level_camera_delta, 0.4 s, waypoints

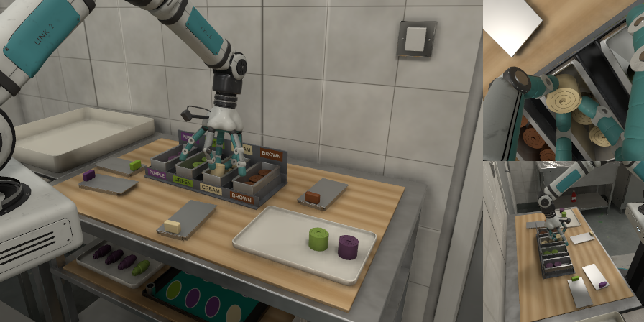R -69 406 953, -15 96 -22, 52 27 81, 31, tips 0 -22 146, 93 -30 143, 14 20 146, -14 20 146, -94 -30 143. Base. Camera 492, -1 39 92, 100 2 0

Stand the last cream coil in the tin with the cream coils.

R499504499500500500485t500504498i500500500m497497499r503497498l499500500 B500500500
